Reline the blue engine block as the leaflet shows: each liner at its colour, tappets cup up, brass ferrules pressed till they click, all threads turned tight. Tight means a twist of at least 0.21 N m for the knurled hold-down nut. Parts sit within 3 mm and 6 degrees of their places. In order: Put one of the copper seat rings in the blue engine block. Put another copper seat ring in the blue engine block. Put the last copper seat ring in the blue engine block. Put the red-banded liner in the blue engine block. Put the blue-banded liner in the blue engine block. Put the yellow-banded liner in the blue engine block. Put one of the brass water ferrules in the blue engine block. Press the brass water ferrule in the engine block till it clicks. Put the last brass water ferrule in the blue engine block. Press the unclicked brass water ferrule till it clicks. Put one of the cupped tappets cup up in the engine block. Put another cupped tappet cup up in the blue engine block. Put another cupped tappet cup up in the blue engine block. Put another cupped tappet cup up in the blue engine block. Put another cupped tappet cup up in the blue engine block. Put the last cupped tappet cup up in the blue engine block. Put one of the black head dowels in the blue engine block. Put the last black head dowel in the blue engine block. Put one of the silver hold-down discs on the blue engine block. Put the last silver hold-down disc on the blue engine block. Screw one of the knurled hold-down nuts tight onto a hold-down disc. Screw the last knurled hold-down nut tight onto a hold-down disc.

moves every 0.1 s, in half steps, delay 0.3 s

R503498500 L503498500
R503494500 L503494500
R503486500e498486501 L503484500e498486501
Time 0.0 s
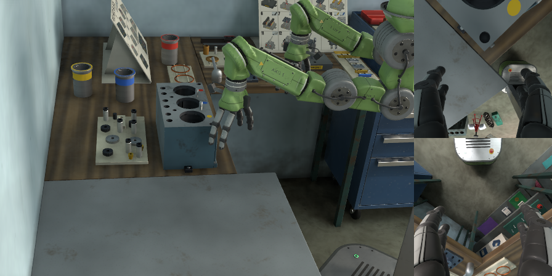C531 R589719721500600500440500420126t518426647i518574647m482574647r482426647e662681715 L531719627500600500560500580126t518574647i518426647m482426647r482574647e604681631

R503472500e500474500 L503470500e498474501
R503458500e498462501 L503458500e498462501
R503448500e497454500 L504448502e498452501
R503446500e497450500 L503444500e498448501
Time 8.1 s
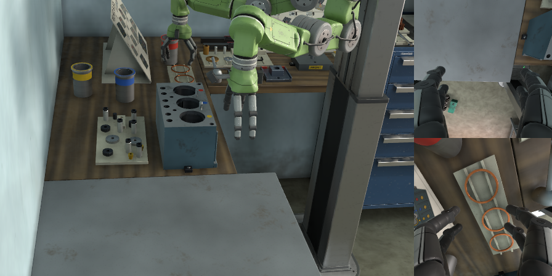C531 R487736800500600499599499485079t518452647i518548647m482548647r482452647e559667774 L531682582500600500485500599126t518574647i518426647m482426647r482574647e580644637

hold
R502500499503500500500
hold
hold
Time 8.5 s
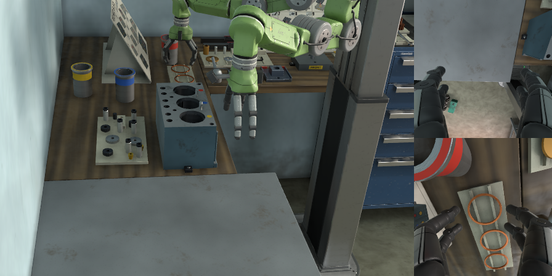C531 R488740808500600499600500494079t518452647i518548647m482548647r482452647e558667776 L531682582500600500485500599126t518574647i518426647m482426647r482574647e580643637

R501498502
hold
hold
R504498502
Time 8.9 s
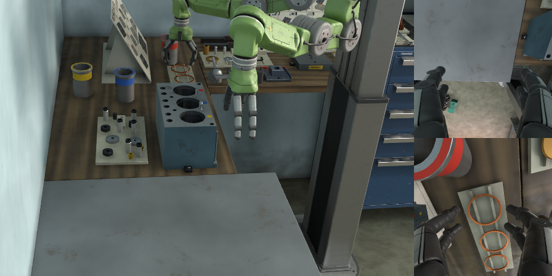C531 R488740808500600500600500494079t518452647i518548647m482548647r482452647e558667776 L531682582500600500485500599126t518574647i518426647m482426647r482574647e580643637

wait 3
R504510499
R507520499
R507524499
R503522500
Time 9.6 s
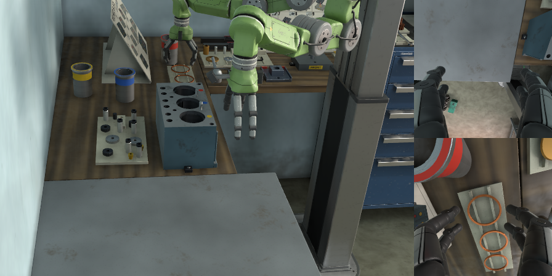C531 R488740808500600500600500494079t518452647i518548647m482548647r482452647e558668776 L531682582500600500485500599126t518574647i518426647m482426647r482574647e580643637

R501522502
R503522500
R501518502
R502512499
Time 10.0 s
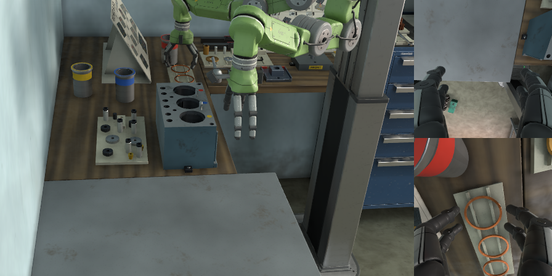C531 R489745808500600500600500494079t518452647i518548647m482548647r482452647e558669776 L531682582500600500485500599126t518574647i518426647m482426647r482574647e580643637

hold
R503502500
hold
hold
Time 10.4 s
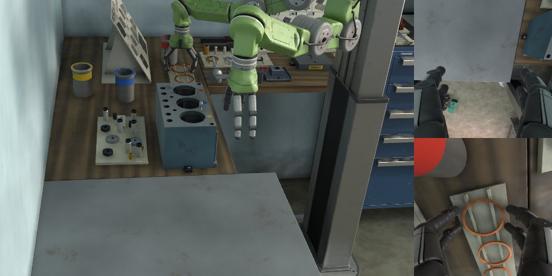C531 R489749808500600500600500494079t518452647i518548647m482548647r482452647e558670776 L531682582500600500485500599126t518574647i518426647m482426647r482574647e580643637

hold
hold
R503500500
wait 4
R502498499
hold
hold
hold
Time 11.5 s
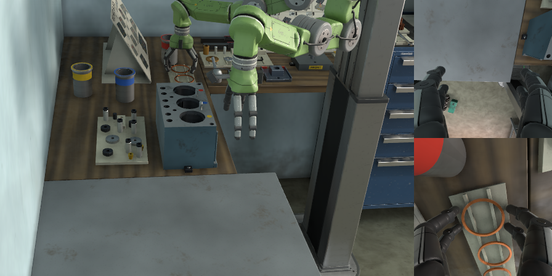C531 R489749807500600500600500494079t518452647i518548647m482548647r482452647e558670776 L531682582500600500485500599126t518574647i518426647m482426647r482574647e580643637

hold
Rt500502500i500498500m500497500r500502500
Rt500504500i500495500m500495500r500505500
R503500500500498500500
Rt500503500i500495500m500495500r500505500
Rt500503500i500496500m500496500r500504500
Rt500499500i500499500m500499500r500501500
Rt500504500i500494500m500494500r500506500
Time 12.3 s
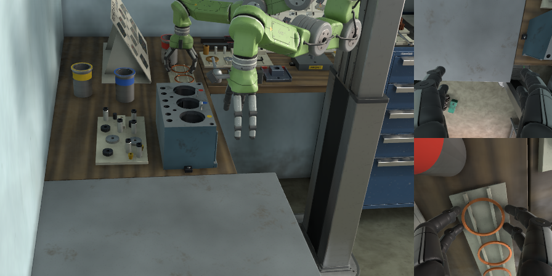C531 R489749807500600500600500495072t518456647i518544647m482544647r482456647e558670776 L531682582500600500485500599126t518574647i518426647m482426647r482574647e580643637

R501496502t500508499i500488499m500488499r500512499
R501486502t500512499i500483498m500483498r500517498
R500472497m500485498
R499458480t500508499i500487498m500488498r500513498
R497450460t500505499i500491499m500492499r500510499
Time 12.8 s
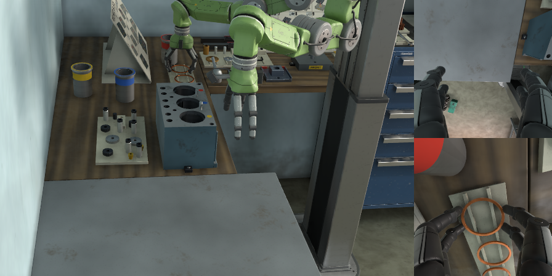C531 R489749807500600500600500495066t518459647i518541647m482540647r482459647e558670776 L531682582500600500485500599126t518574647i518426647m482426647r482574647e580643637

R497446434t500503499i500494499m500495499r500507499
R497444416t500502500i500496500m500497500r500505500
R499446406t500502500m500497500r500504500
R499450403499498498500i500494500m500495500r500506500
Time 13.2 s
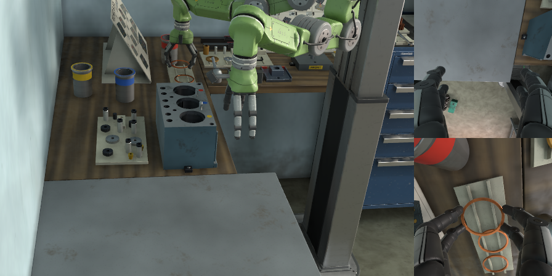C531 R488740802500600500600500495066t519459647i518541647m482539647r482459647e561668772 L531682582500600500485500599126t518574647i518426647m482426647r482574647e580643637

R502454401t499505499i500490499m500491499r500509499
R504454400t499507499i500488498m500489498r500512498
R505456398
R505458398497498500500t500506500i500490499m500491499r500511499
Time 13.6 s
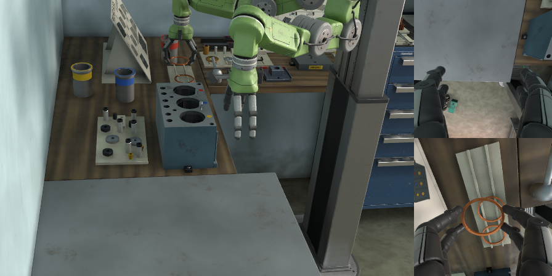C531 R488729782500600501600500495067t519458647i518541647m482540647r482459647e565666766 L531682582500600500485500599126t518574647i518426647m482426647r482574647e580643637

R505460398t500505500i500493500m500494500r500508500
R508464398t500504500i500494500m500495500r500507500e496484477
R510466397t500503500i500495500m500496500r500506500e495484475
R511468396e491484474 Le500502500
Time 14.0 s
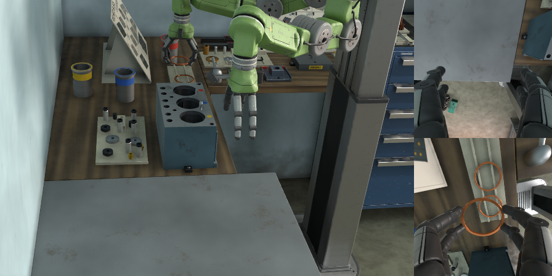C531 R489720760499600500600501496066t518458646i518540646m482539646r482459646e566664761 L531682582500600500485500599126t518574647i518426647m482426647r482574647e580643637

R511470396i500493499m500494499r500507499
R510474394497498500500t500505499i500491499m500492499r500509499
R511480393t500506499i500490499m500491499r500510499
R513482395m500492499
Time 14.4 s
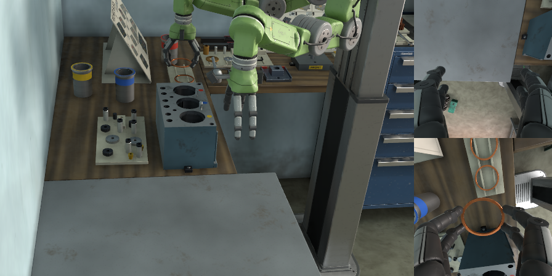C531 R491713738500600500600500496067t519458647i518541647m482540647r482459647e565661755 L531682582500600500485500599126t518574647i518426647m482426647r482574647e580644637

R513488395t500505500i500492499m500493499r500509499
R513494395t500504500i500493499m500494499r500507499
R511500402500498500500t500503500i500494500m500495500
R509508416i500495500m500496500r500506500
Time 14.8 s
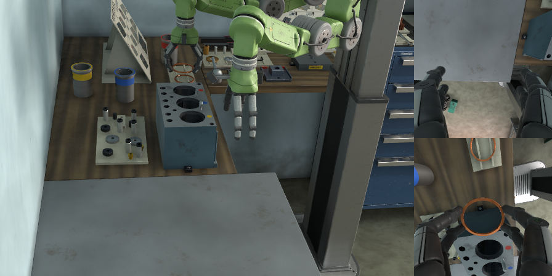C531 R493709716500600500600500497066t519459646i518541647m482539646r482459647e562660748 L531682582500600500485500599126t518574647i518426647m482426647r482574647e580644637

R506510437i500494500
R505510459t499504500i500492500m500494500r500507500
R503504482i500491499m500492499r500509499
R503500497t499505500
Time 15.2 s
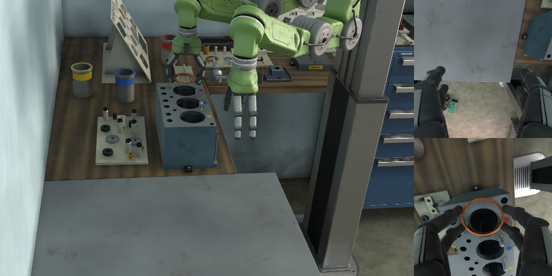C531 R496710695500600501600500498067t519459647i518541647m482540646r482459647e557659739 L531682582500600500485500599126t518574647i518426647m482426647r482574647e580644637

hold
hold
Ri500492499m500494499r500508499
hold
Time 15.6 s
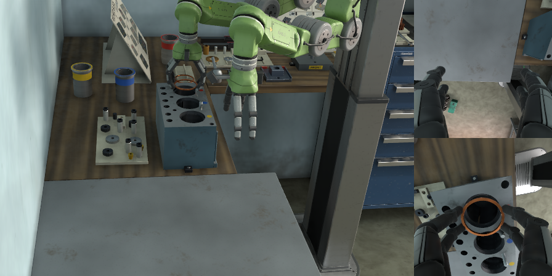C531 R496711691500600501600500498066t518458647i518540647m482539646r482459647e557660738 L531682582500600500485500599126t518574647i518426647m482426647r482574647e580643637

R500498503
Rt500504499i500493499
Rm500494500
hold
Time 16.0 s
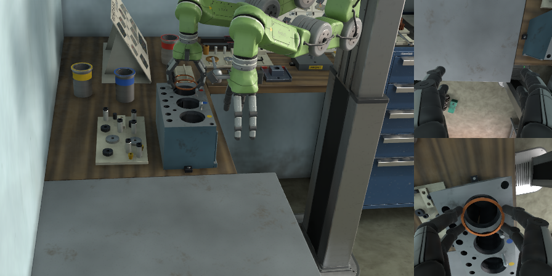C531 R496711691500600500600500498066t518459647i518541647m482540646r482459647e557660738 L531682582500600500485500599126t518574647i518426647m482426647r482574647e580644637

Rt500504500
hold
R503502503
R501506504
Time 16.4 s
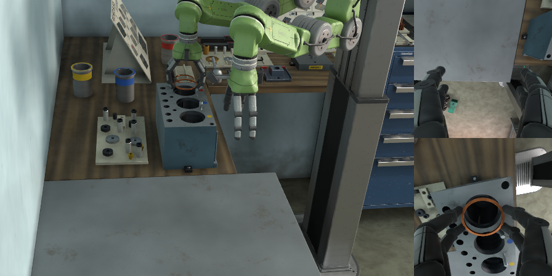C531 R496711692500600500600500498066t518459646i518541646m482540646r482459647e557660738 L531682582500600500485500599126t518574647i518426647m482426647r482574647e580643637

R500510503
R500510503
R503508503
hold
hold
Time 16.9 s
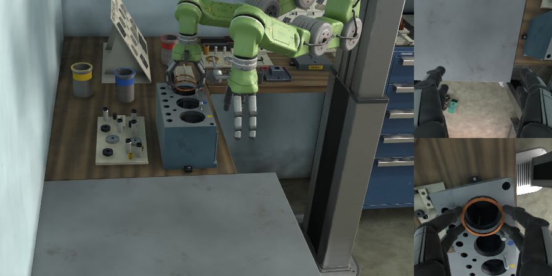C531 R495713692500600500600500498066t518459647i518541646m482540646r482459647e557661738 L531682582500600500485500599126t518574647i518426647m482426647r482574647e580643637

hold
Rt500502500i500496500m500497500r500503500
Rt500500501i500499500m500499500r500501500
Rt500499500i500501500m500501500r500499500
Rt500498500i500502500m500502500r500499500
Rt500498499i500503500m500503500r500498500
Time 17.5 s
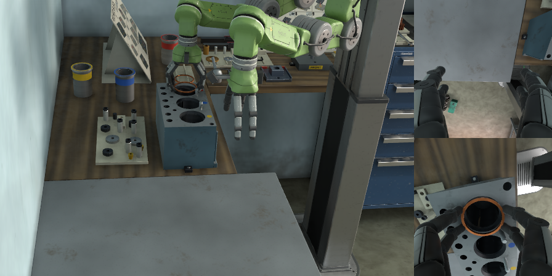C531 R496714692500600500600500498067t518458647i518541646m482540647r482459647e557661738 L531682582500600500485500599126t518574647i518426647m482426647r482574647e580643637

Rt500497500i500503500m500503500r500497500
Rt500496500i500505500m500506500r500494500
Rr500495500
R501500502
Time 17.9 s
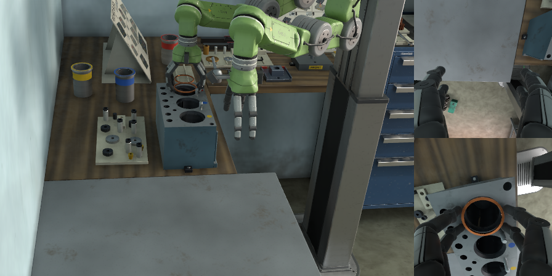C531 R496714692500600500600500498071t518456647i518543647m482542647r482457647e557661738 L531682582500600500485500599126t518574647i518426647m482426647r482574647e580643637

hold
hold
hold
R504486505
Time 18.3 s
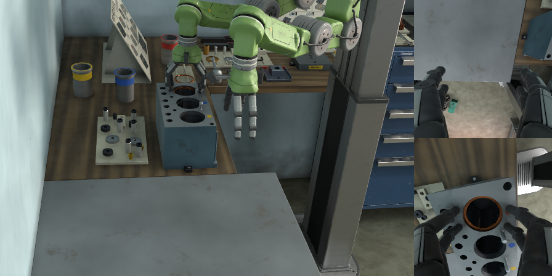C531 R496714692500600500600500498079t518452647i518547647m482547647r482452647e557661738 L531682582500600500485500599126t518574647i518426647m482426647r482574647e580643637

R503474510
R503468529
R504472551500498500500
R507484579
R505498598500498500500
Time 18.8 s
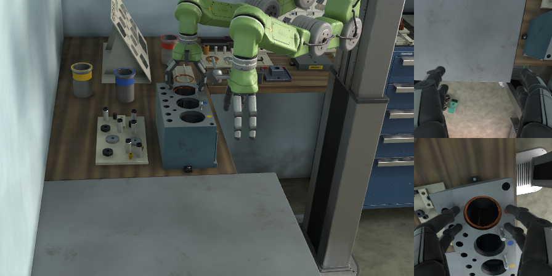C531 R496710693500600500600500498079t518452647i518548647m482547647r482452647e558659739 L531682582500600500485500599126t518574647i518426647m482426647r482574647e580643637

R502514607500496500500
R497526608
R496534606502498499500
R495538605502498499500
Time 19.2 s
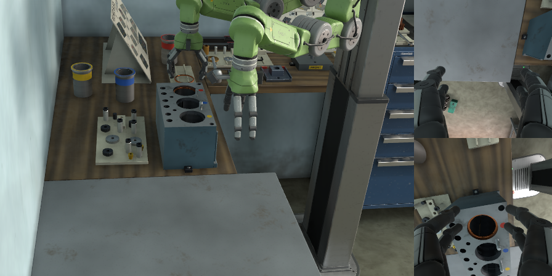C531 R496708710499600499600501500079t518452647i518548647m482547647r482452647e564661748 L531682582500600500485500599126t518574647i518426647m482426647r482574647e580643637

R495542602502496499500
R495546602
R496548600501498502500
R496548600501498502500
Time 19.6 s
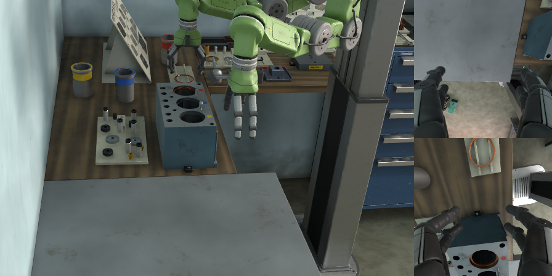C531 R495715732500600499600500502079t518452647i518548647m482547647r482452647e568664756 L531682582500600500485500599126t518574647i518426647m482426647r482574647e580643637

R498550599501496502500
R497552598
R498554596501498502500
R501554594501498502500
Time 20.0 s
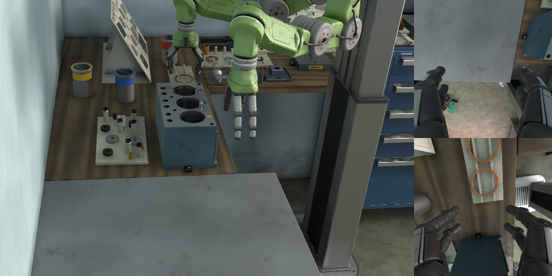C531 R493726753500600499600500504079t518452647i518548647m482547647r482452647e570668761 L531682582500600500485500599126t518574647i518426647m482426647r482574647e580643637

R503550587501498502500
R505544577501498502500
R505534559
R506524537
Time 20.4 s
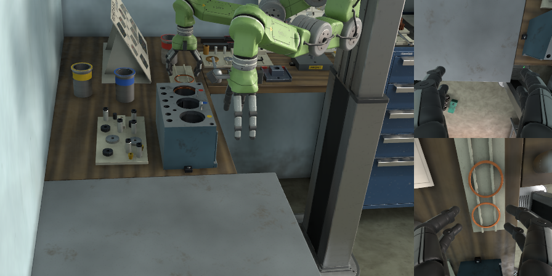C531 R493737772500600499600500506079t518452647i518548647m482547647r482452647e569671765 L531682582500600500485500599126t518574647i518426647m482426647r482574647e580644637

R504512517503498500500
R502504506
hold
hold
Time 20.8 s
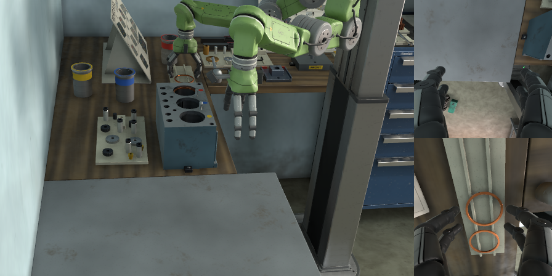C531 R493744783500600499600500507079t518452647i518548647m482547647r482452647e568673767 L531682582500600500485500599126t518574647i518426647m482426647r482574647e580644637

hold
hold
R501506502
R501512502
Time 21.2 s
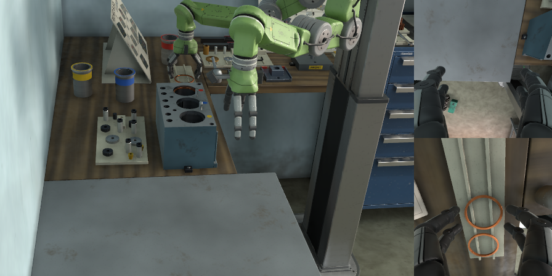C531 R493744783500600500600500508079t518452647i518548647m482547647r482452647e568673767 L531682582500600500485500599126t518574647i518426647m482426647r482574647e580644637

R501516502
R503514500
R503514500
R503510500
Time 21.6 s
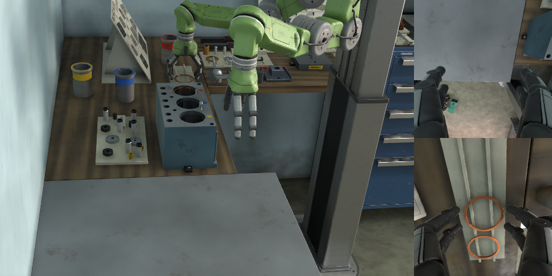C531 R493746783500600500600500507079t518452647i518548647m482547647r482452647e568673767 L531682582500600500485500599126t518574647i518426647m482426647r482574647e580644637

R501506502
hold
hold
hold
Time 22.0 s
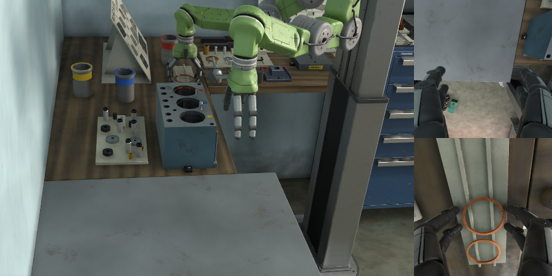C531 R493749783500600500600500508079t518452647i518548647m482547647r482452647e568674767 L531682582500600500485500599126t518574647i518426647m482426647r482574647e580644637

Rt500505500i500495500m500495500r500505500
hold
Rt500505500i500495500m500495500r500505500
Rt500504500i500496500m500496500r500505500
Ri500494500m500494500r500506500
Rt500501500i500498500m500498500r500502500
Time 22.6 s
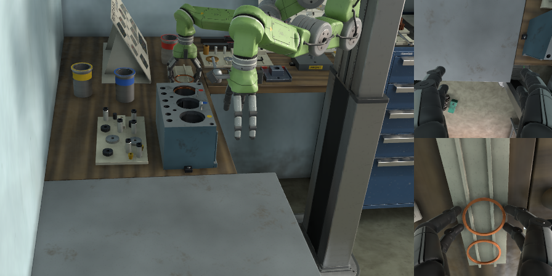C531 R493749783500600500600500507071t518457647i518544646m482543647r482456647e568674767 L531682582500600500485500599126t518574647i518426647m482426647r482574647e580644637

Rt500503500i500495500m500496500r500504500
R503496500t500507499i500490499m500490499r500510499
R503486500t500512498i500484498m500484498r500517498
R502470496r500516498
R500452479t500507499i500488499m500489499r500512499
R499440459t500504499i500491499m500492499r500508499
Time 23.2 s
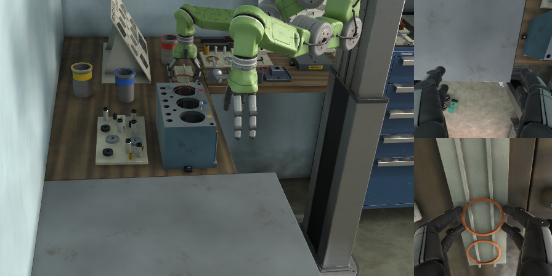C531 R493748783500600500600500507065t518459647i518541647m482540647r482459647e568674767 L531682582500600500485500599126t518574647i518426647m482426647r482574647e580644637

R498434436t500503500i500494500m500494500r500505500
R496434419t500502500i500496500m500496500r500504500
R497438408t500501500i500497500m500498500r500503500
R501442402
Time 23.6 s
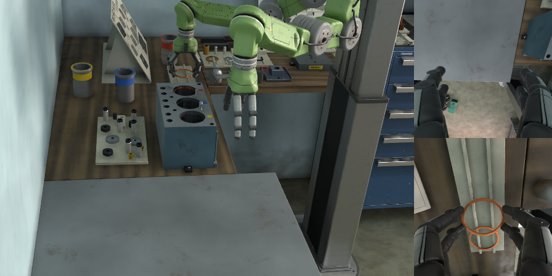C531 R493738777499600500600501507065t519460646i518541646m482540647r482460647e570671765 L531682582500600500485500599126t518574647i518426647m482426647r482574647e580644637

R502446401t500504499i500494499m500495499r500506499
R502448401t500506500i500492499m500492499r500509499
R504450400t500507500i500490499m500490499r500510499
R505450398t500505500i500491499m500492499r500509499
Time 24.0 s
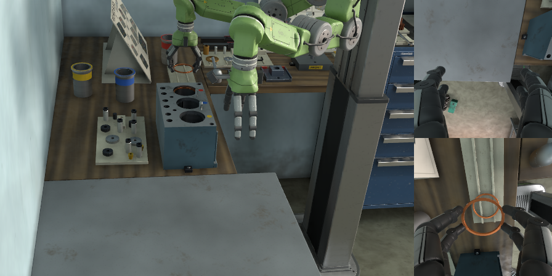C531 R493725758499600501600501507066t519459646i518541647m482541647r482459647e570668760 L531682582500600500485500599126t518574647i518426647m482426647r482574647e580644637

R506454400t500504500i500494500m500494500r500506500
R506454400t499502500i500496500m500496500r500504500
R508456398t499501500i500497500m500498500r500503500
R507456397i500497500
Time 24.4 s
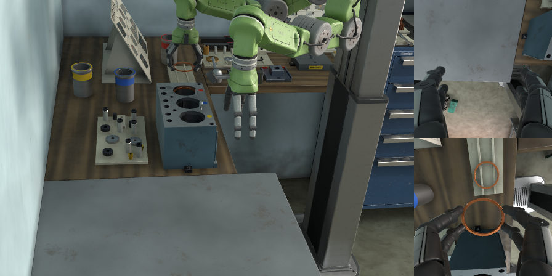C531 R493715736500600501600500507065t519460647i518541646m482540646r482459647e567664755 L531682582500600500485500599126t518574647i518426647m482426647r482574647e580644637

R508456398t500503500i500495500m500495500r500506500
R508458398t500506499i500491499m500492499r500509499
R510460397t500507499i500490499m500490499r500510499
R508464396m500491499
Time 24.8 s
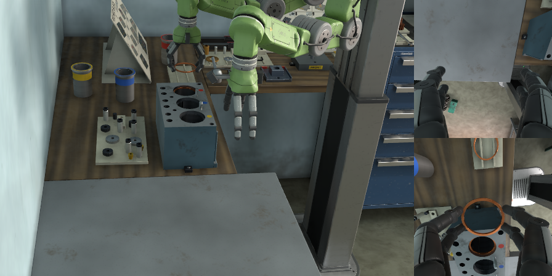C531 R495706714500600501600500507066t518459647i518541647m482541647r482459647e561660747 L531682582500600500485500599126t518574647i518426647m482426647r482574647e580644637

R508472396t500504499i500493499m500493499r500507499
R510482397t500503500i500495500m500495500r500505500
R509500408t500502500i500496500m500497500r500503500
R506518424t500501500i500498500m500498500r500503500
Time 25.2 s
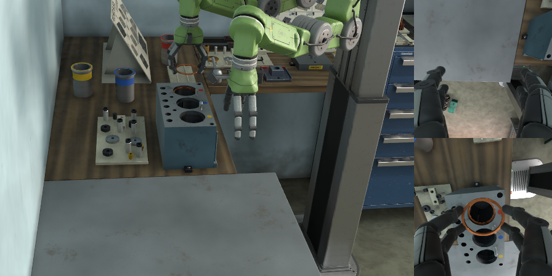C531 R497698692500600501600500507065t518460647i518541647m482540647r482460647e555654735 L531682582500600500485500599126t518574647i518426647m482426647r482574647e580644637

R504542446t500502500i500496500m500497500
R502558469t500505499i500493499m500494499r500507499
R501558486t500506500i500491499m500491499r500509499
R500544497i500490499r500510499
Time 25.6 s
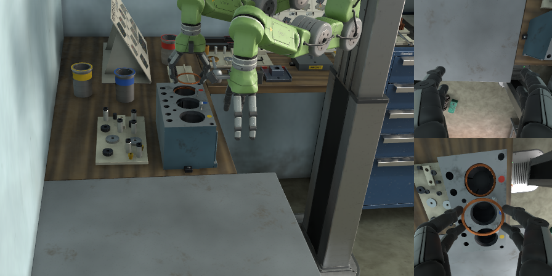C531 R498700673500600501600500507066t518459647i518541647m482541647r482459647e552654725 L531682581500600500485500599126t518574647i518426647m482426647r482574647e580644637

R501524504t500505500i500492499m500493499r500508499
Rt500503500i500495500m500495500r500506500
R503500503t500502500i500496500m500497500r500504500
Rt500501500i500497500m500498500r500503500
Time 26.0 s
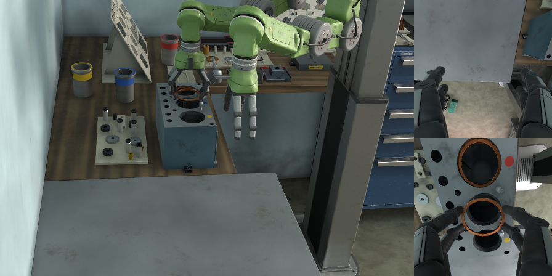C531 R498710669500600501600500508065t519459647i518541646m482540646r482459647e552659724 L531682582500600500485500599126t518574647i518426647m482426647r482574647e580643637

Rt500502500m500497500
R503504503t500504499i500494499m500494499r500506499
R505508503t500506499i500492499m500492499r500509499
R505512503i500491499
